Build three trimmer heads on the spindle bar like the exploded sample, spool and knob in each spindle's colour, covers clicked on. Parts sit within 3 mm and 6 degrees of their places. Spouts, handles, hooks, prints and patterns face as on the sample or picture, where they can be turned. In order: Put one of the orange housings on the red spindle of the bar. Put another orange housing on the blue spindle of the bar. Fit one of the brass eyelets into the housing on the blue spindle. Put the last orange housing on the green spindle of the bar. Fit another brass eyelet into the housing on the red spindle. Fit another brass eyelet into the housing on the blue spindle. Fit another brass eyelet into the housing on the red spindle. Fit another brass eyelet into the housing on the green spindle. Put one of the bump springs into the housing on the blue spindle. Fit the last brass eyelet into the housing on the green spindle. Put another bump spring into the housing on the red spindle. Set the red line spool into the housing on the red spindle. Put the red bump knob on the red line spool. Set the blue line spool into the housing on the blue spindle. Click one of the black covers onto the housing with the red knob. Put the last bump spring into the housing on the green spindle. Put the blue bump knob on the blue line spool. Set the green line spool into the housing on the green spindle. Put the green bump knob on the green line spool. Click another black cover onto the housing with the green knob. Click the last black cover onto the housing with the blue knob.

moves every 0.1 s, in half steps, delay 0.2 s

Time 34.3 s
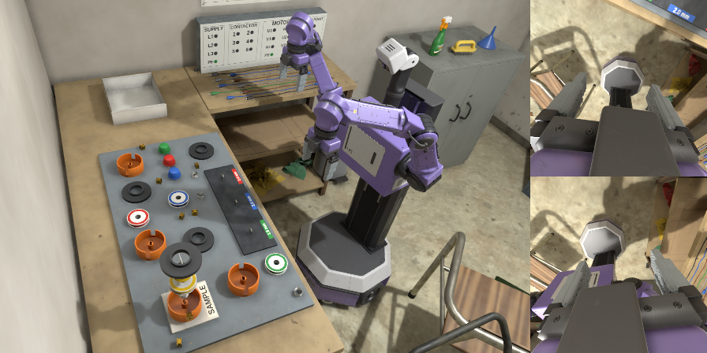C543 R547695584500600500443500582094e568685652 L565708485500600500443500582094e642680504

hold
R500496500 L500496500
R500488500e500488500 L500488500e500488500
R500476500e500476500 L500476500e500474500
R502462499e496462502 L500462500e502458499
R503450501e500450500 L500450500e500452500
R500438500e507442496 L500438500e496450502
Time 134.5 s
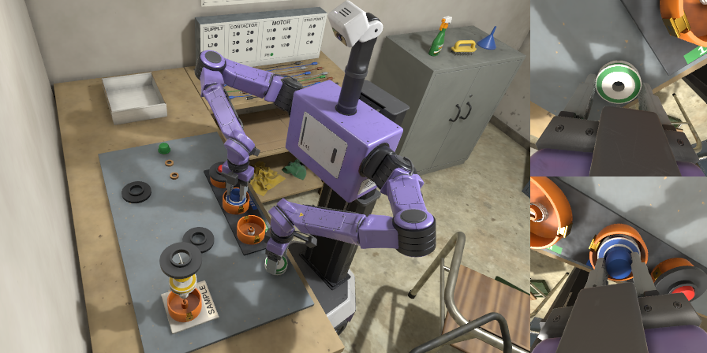C543 R504753493500600500410500544038e474675568 L539763434500600500544500590067e608676399

L501500502500500500500
hold
hold
L500500500
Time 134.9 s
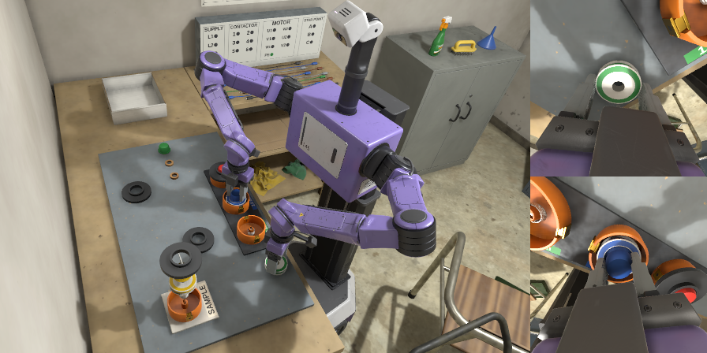C543 R504753493500600500410500544038e474676568 L539763434500600500544500590067e608676399

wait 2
R500500500500500500512 L500482500
R500498500 L496460505
R501484502 L481428524e491466512
R499466503 L464408550e465452524
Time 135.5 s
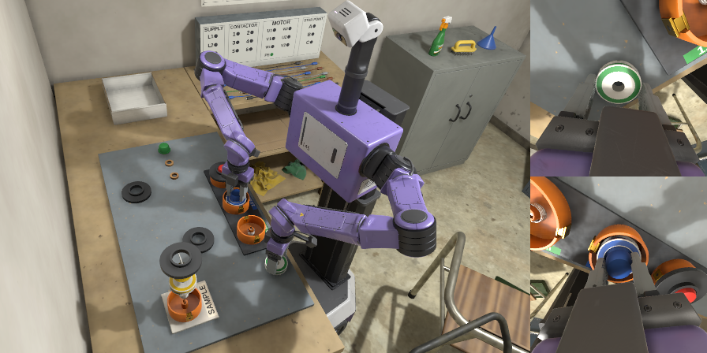C543 R504753493500600500410500544050e474676568 L539761434500600500544500590067e609675399

R491448509 L438410587e425444539
R479442521 L419432611e393446554
R448448547 L413468619e378466560
R417460573500500500507 L419502611e384488559
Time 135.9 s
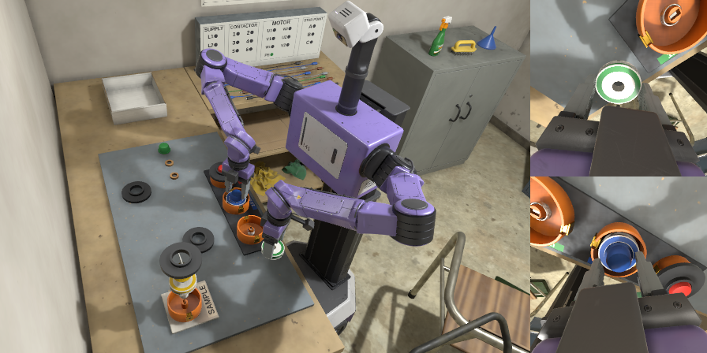C543 R504747493500600500410500544050e475673571 L532747444500600500544500590067e598666405

R393476596 L445526578
R383486608 L470536544
R379494612e538558627 L490528515
R379500612e542562609
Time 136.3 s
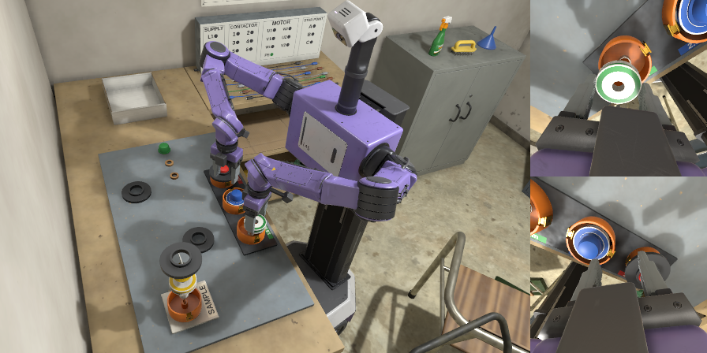C543 R489740506500600499410500544057e479676592 L519747461501600500544500590067e582664414

R376506611e544560592
R375510612
R375516612
R375520612
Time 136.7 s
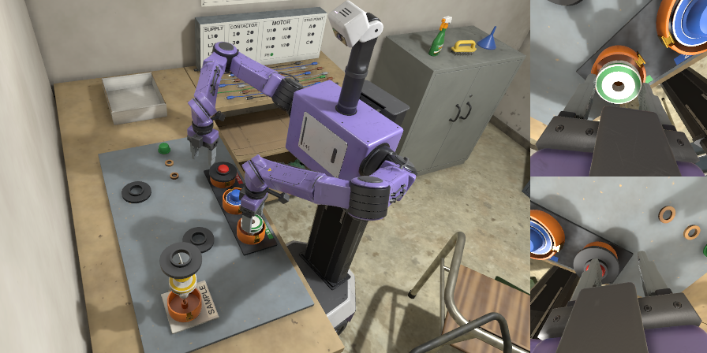C543 R468740526500600499410501544057e486687610 L518749462500600500544500590067e581666414

R376528611
R380536610
R390546599
R408554585
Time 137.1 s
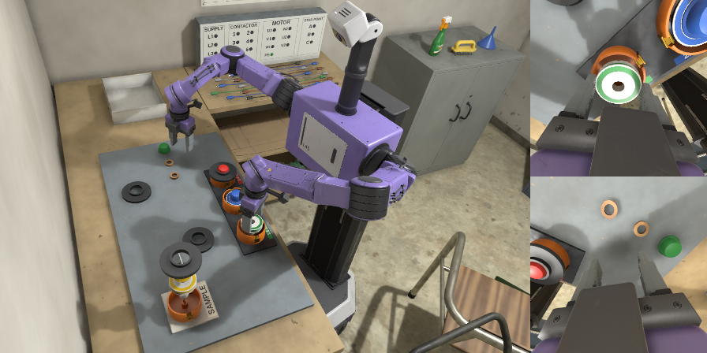C543 R446744545501600499410501544057e491692617 L518749462500600500544500590067e581666414

R438554557
R466548533
R485530510
hold
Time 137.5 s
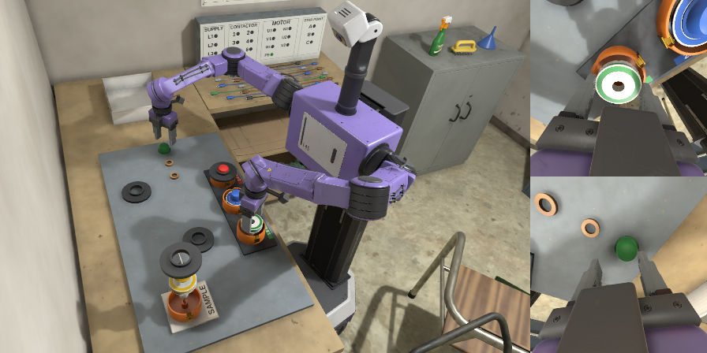C543 R431754559501600500410501544057e492694617 L518750462500600500544500590067e581666414

hold
hold
hold
R500504500 L500504500
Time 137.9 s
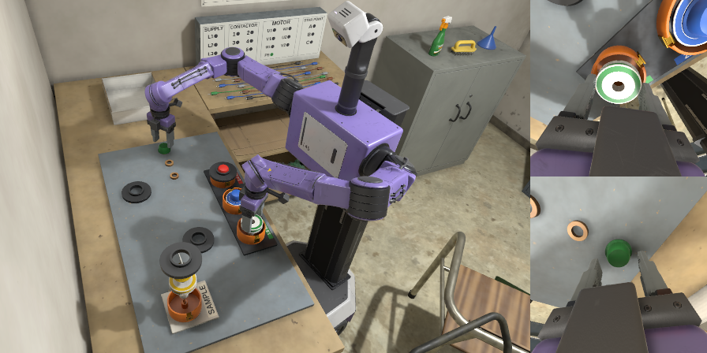C543 R430756560500600500410500544057e491694617 L518749462500600500544500590067e581666414

R500508500 L498508501
R502512499 L498512501
R500514500 L500512500
R500514500 L500512500
R500514500 L502512499
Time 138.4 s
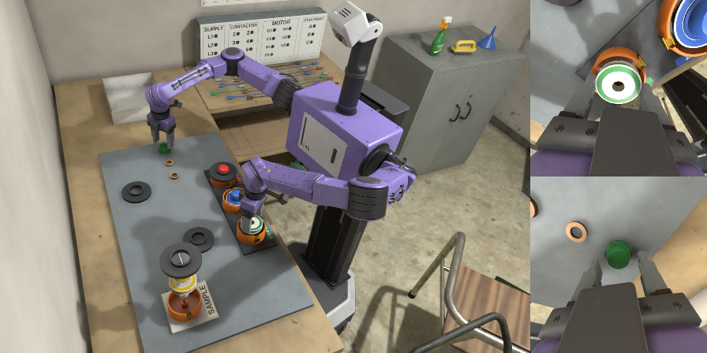C543 R430758560500600500410500544057e491694617 L518752462500600500544500590067e580666414

R502512499 L500512500
R502512499 L500512500
R500512500 L500508500
R500514500
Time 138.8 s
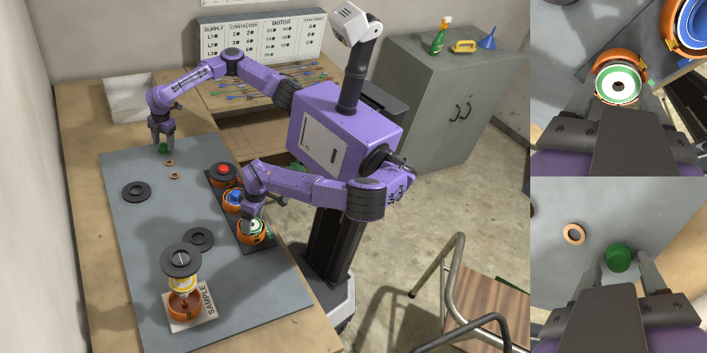C543 R430760560500600500410500544057e491694616 L518753462500600500544500590067e579667414

R501514502
R500512500
R500508500
hold
